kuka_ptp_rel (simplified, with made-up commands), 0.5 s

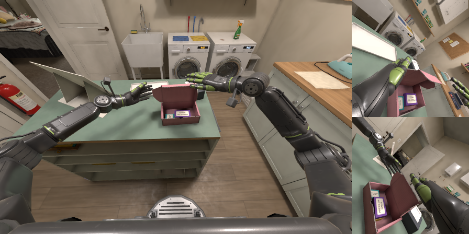R joints 49 45 -35 108 69 -55 -11, 549 -129 1063, 38 26 -89, 53 72 44, 28, tips 56 104 74, 26 140 101, 4 153 102, -17 143 100, -40 120 88. L joints 57 50 -67 85 137 -25 26, 584 114 1027, -4 -99 -12, -97 1 23, 29, tips 55 -104 74, 27 -143 97, 5 -153 102, -18 -145 98, -40 -123 85. Torso joints 445. Base. Head -1 49. Camera 102 -1 1411, 66 -1 -75, -1 -100 0

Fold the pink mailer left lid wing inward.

R: PTP_REL {A1 -8.68, A2 -2.77, A3 1.85, A4 4.69, A5 -20.09, A6 5.56, A7 16.22}
R: GRIP(28.0)
L: GRIP(29.1)
